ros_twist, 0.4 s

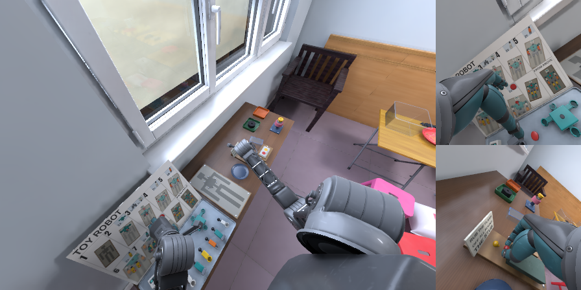R 345 -570 39, -1 1 -100, 0 -100 -1, 2, tips 16 35 124, 16 60 126, 7 44 66, -10 42 59. L 388 -17 179, 0 0 -100, -100 0 0, 96, tips 15 12 123, 21 -106 124, 4 -106 125, -13 -107 122. Base. Camera 202 -61 812, 34 -49 -80, -82 -57 0

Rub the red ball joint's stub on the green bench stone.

right_twist: {linear: {x: 0.001, y: 0.000, z: -0.002}, angular: {x: 0.00, y: 0.00, z: -0.01}}
right_gripper: {position: 0.000}
right_thumb: {thumb_x: 0.000, thumb_y: 0.000, thumb_z: 0.000}
right_index: {index_x: 0.000, index_y: 0.000, index_z: 0.000}
right_middle: {middle_x: 0.000, middle_y: 0.000, middle_z: 0.003}
right_ring: {ring_x: 0.000, ring_y: 0.000, ring_z: 0.000}
left_twist: {linear: {x: 0.000, y: 0.000, z: 0.000}, angular: {x: 0.00, y: 0.00, z: 0.00}}
left_gripper: {position: 0.096}
left_thumb: {thumb_x: 0.000, thumb_y: 0.000, thumb_z: 0.000}
left_index: {index_x: 0.000, index_y: 0.000, index_z: 0.000}
left_middle: {middle_x: 0.000, middle_y: 0.000, middle_z: 0.000}
left_ring: {ring_x: 0.000, ring_y: 0.000, ring_z: 0.000}
cmd_vel: {linear: {x: 0.000, y: 0.000}, angular: {z: 0.000}}
